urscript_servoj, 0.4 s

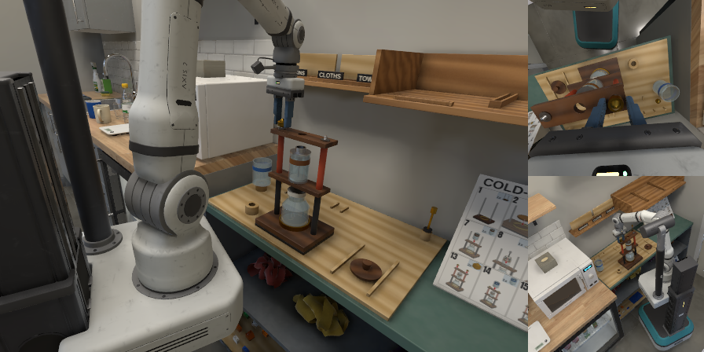R joints -31 4 109 0 67 -156, 420 214 345, 0 0 -100, -12 99 0, 36. Torso joints 491. Base. Camera -2 -472 520, 43 81 -40, 89 -46 4
servoj([-0.5348, 0.0630, 1.9088, 0.0030, 1.1698, -2.7264])
rq_move(171)
set_torso([0.491])
set_base([0.000, 0.000, 0.0000])

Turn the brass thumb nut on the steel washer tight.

servoj([-0.5346, 0.0634, 1.9069, 0.0025, 1.1723, -2.7489])
rq_move(204)
set_base([0.000, 0.000, 0.0005])
